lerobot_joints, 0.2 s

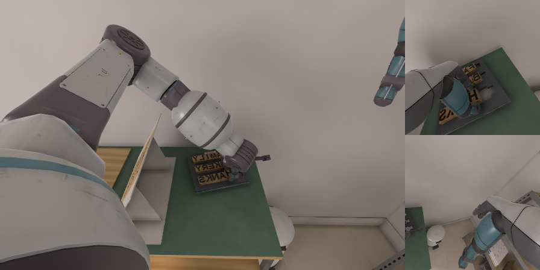R joints 118 20 -63 111 70 -113 81, 597 76 1374, 0 0 -100, 100 0 0, 119, tips 21 -14 152, 30 130 154, 6 130 155. L joints -57 125 40 116 47 -78 138, 610 406 865, 1 2 -100, -46 -89 -2, 22, tips 22 -27 153, 23 -84 155, 9 -56 79. Torso joints 508. Base. Camera 154 66 1492, 53 60 -60, 75 -66 0
{"right_j1.pos": 118.3, "right_j2.pos": 20.0, "right_j3.pos": -63.4, "right_j4.pos": 111.2, "right_j5.pos": 69.7, "right_j6.pos": -113.4, "right_j7.pos": 80.7, "right_grip.pos": 100, "right_thumb_x.pos": 21.3, "right_thumb_y.pos": -13.6, "right_thumb_z.pos": 151.9, "right_index_x.pos": 29.9, "right_index_y.pos": 129.6, "right_index_z.pos": 153.6, "right_middle_x.pos": 5.7, "right_middle_y.pos": 130.3, "right_middle_z.pos": 154.5, "left_j1.pos": -56.7, "left_j2.pos": 124.8, "left_j3.pos": 39.6, "left_j4.pos": 116.1, "left_j5.pos": 47.4, "left_j6.pos": -77.7, "left_j7.pos": 138.0, "left_grip.pos": 19, "left_thumb_x.pos": 21.9, "left_thumb_y.pos": -27.4, "left_thumb_z.pos": 152.9, "left_index_x.pos": 22.6, "left_index_y.pos": -84.5, "left_index_z.pos": 155.2, "left_middle_x.pos": 8.9, "left_middle_y.pos": -55.8, "left_middle_z.pos": 78.7, "t1.pos": 507.8, "forward.pos": 0.0, "left.pos": 0.0, "turn_left.pos": 0.0}

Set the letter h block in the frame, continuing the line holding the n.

{"right_j1.pos": 118.5, "right_j2.pos": 19.9, "right_j3.pos": -63.3, "right_j4.pos": 111.1, "right_j5.pos": 69.7, "right_j6.pos": -113.5, "right_j7.pos": 80.7, "right_grip.pos": 100, "right_thumb_x.pos": 21.2, "right_thumb_y.pos": -13.5, "right_thumb_z.pos": 151.9, "right_index_x.pos": 30.0, "right_index_y.pos": 129.5, "right_index_z.pos": 153.6, "right_middle_x.pos": 5.7, "right_middle_y.pos": 130.2, "right_middle_z.pos": 154.5, "left_j1.pos": -54.9, "left_j2.pos": 125.8, "left_j3.pos": 37.1, "left_j4.pos": 116.4, "left_j5.pos": 47.9, "left_j6.pos": -76.6, "left_j7.pos": 139.2, "left_grip.pos": 19, "left_thumb_x.pos": 21.8, "left_thumb_y.pos": -27.5, "left_thumb_z.pos": 153.0, "left_index_x.pos": 22.6, "left_index_y.pos": -84.9, "left_index_z.pos": 155.1, "left_middle_x.pos": 8.9, "left_middle_y.pos": -55.8, "left_middle_z.pos": 78.6, "t1.pos": 506.6, "forward.pos": 0.1, "left.pos": 0.0, "turn_left.pos": 0.0}
